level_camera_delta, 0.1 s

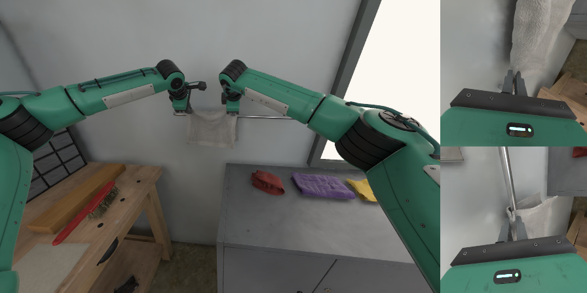R 58 172 646, 8 71 70, -7 70 -71, 12. L -140 170 663, 9 71 70, -8 71 -70, 5. Base. Head 10 28. Camera 1398, 0 47 88, 100 0 0

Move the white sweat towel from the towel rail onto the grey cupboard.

R500495499501500500496 L499495499500500500499 B500500500
